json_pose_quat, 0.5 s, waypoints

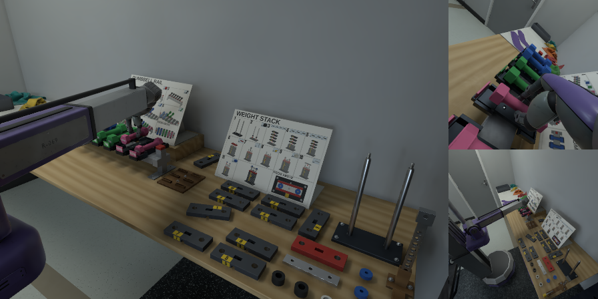R 792 266 147, 0 -1 -100, 8 100 -1, 17, tips 14 31 122, 24 62 123, 6 63 123, -8 28 65, -17 31 57. Base. Camera -108 -641 630, 81 41 -41, 46 -89 2
{"arm": {"position": [0.792, 0.266, 0.147], "rotation": [0.001, -0.043, -0.999, 0.004], "gripper": 0.017, "thumb": [0.014, 0.031, 0.122], "index": [0.024, 0.062, 0.123], "middle": [0.006, 0.063, 0.123], "ring": [-0.008, 0.028, 0.065], "little": [-0.017, 0.031, 0.057]}, "base": [0.000, 0.000, 0.000]}

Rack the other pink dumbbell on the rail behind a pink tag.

{"arm": {"position": [0.793, 0.267, 0.146], "rotation": [-0.002, -0.043, -0.999, 0.001], "gripper": 0.002, "thumb": [0.017, 0.050, 0.114], "index": [0.022, 0.053, 0.120], "middle": [0.006, 0.055, 0.119], "ring": [-0.008, 0.028, 0.063]}}
